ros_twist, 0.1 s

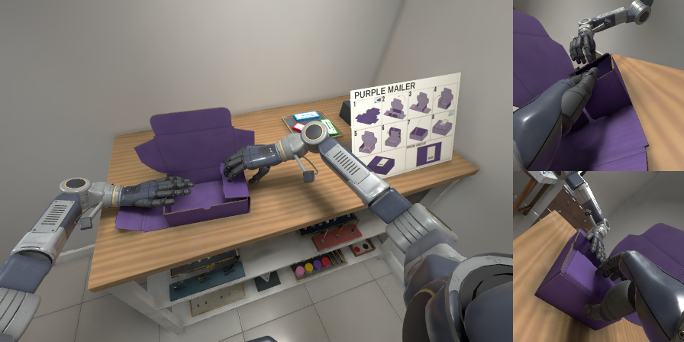R 546 -77 79, 18 43 -88, -1 90 44, 57, tips 15 18 126, 21 87 127, 4 93 126, -12 94 122, -28 95 107. L 540 149 2, -11 -56 -82, -10 83 -55, 28, tips 55 -104 74, 26 -141 100, 4 -153 102, -18 -145 98, -40 -122 85. Base. Head -13 46. Camera 109 -19 571, 68 -15 -72, -22 -98 0

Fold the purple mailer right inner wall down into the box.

right_twist: {linear: {x: 0.029, y: 0.030, z: -0.044}, angular: {x: -0.22, y: -0.50, z: 0.00}}
right_gripper: {position: 0.048}
right_thumb: {thumb_x: 0.010, thumb_y: 0.061, thumb_z: -0.013}
right_index: {index_x: 0.000, index_y: -0.045, index_z: -0.010}
right_middle: {middle_x: 0.000, middle_y: -0.035, middle_z: -0.009}
right_ring: {ring_x: 0.000, ring_y: -0.020, ring_z: 0.000}
right_little: {little_x: 0.000, little_y: -0.016, little_z: 0.004}
left_twist: {linear: {x: 0.000, y: 0.000, z: 0.000}, angular: {x: 0.00, y: 0.00, z: 0.00}}
left_gripper: {position: 0.031}
left_thumb: {thumb_x: 0.000, thumb_y: 0.000, thumb_z: 0.000}
left_index: {index_x: 0.000, index_y: 0.000, index_z: 0.000}
left_middle: {middle_x: 0.000, middle_y: 0.000, middle_z: 0.000}
left_ring: {ring_x: 0.000, ring_y: 0.000, ring_z: 0.000}
left_little: {little_x: 0.000, little_y: 0.000, little_z: 0.000}
cmd_vel: {linear: {x: 0.000, y: 0.000}, angular: {z: 0.00}}
head: {pan: 0.00, tilt: 0.00}
